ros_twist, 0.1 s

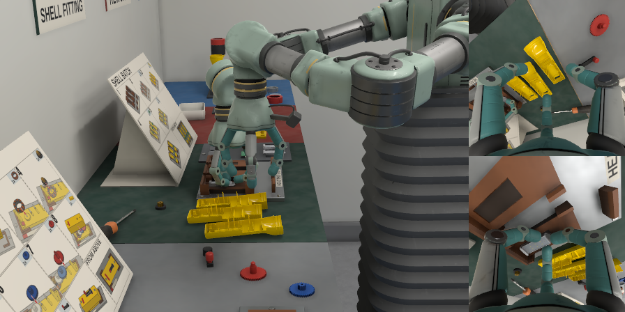R 535 77 27, -1 11 -99, -46 88 10, 19, tips 0 -19 133, 13 7 130, -16 10 133. L 480 300 133, 0 0 -100, 0 100 0, 70, tips 0 43 147, 37 -21 146, -37 -21 146. Base. Camera 457 1388 519, 5 -95 -31, -100 -4 -3

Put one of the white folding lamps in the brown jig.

right_twist: {linear: {x: 0.007, y: -0.008, z: 0.001}, angular: {x: -0.01, y: 0.00, z: 0.04}}
right_gripper: {position: 0.004}
right_thumb: {thumb_x: 0.000, thumb_y: 0.000, thumb_z: 0.000}
right_index: {index_x: 0.000, index_y: 0.000, index_z: 0.000}
right_middle: {middle_x: 0.000, middle_y: 0.000, middle_z: 0.000}
left_twist: {linear: {x: 0.000, y: 0.000, z: 0.000}, angular: {x: 0.00, y: 0.00, z: 0.00}}
left_gripper: {position: 0.070}
left_thumb: {thumb_x: 0.000, thumb_y: 0.000, thumb_z: 0.000}
left_index: {index_x: 0.000, index_y: 0.000, index_z: 0.000}
left_middle: {middle_x: 0.000, middle_y: 0.000, middle_z: 0.000}
cmd_vel: {linear: {x: 0.000, y: 0.000}, angular: {z: 0.00}}
